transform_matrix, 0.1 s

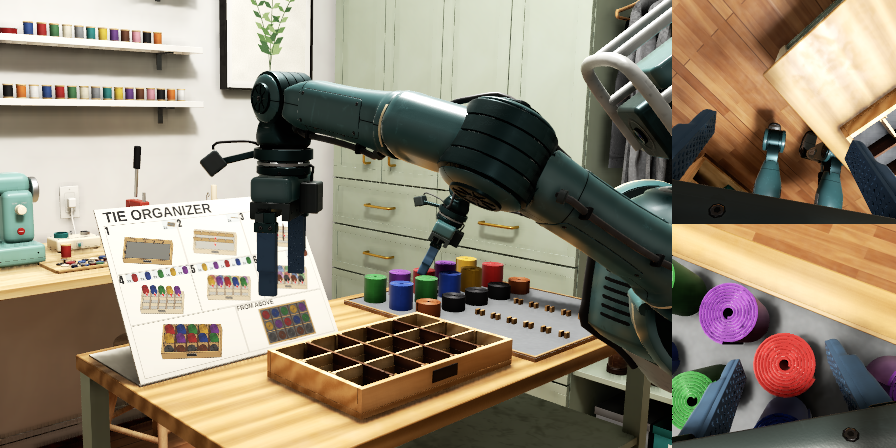R 440 -693 71, 42 0 -91, -2 -100 0, 68. L 533 183 242, 0 0 -100, 0 -100 0, 110. Base. Camera 289 1025 443, 21 -97 -16, -98 -21 2
right matrix: 0.907 -0.015 0.421 0.440 -0.016 -1.000 -0.003 -0.693 0.421 -0.004 -0.907 0.071; gripper: 0.068
left matrix: 1.000 0.001 0.002 0.533 0.001 -1.000 0.000 0.183 0.002 0.000 -1.000 0.242; gripper: 0.110
base: 0.000 0.000 0.000

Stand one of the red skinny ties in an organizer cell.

right matrix: 0.906 -0.016 0.422 0.440 -0.012 -1.000 -0.011 -0.693 0.422 0.005 -0.906 0.062
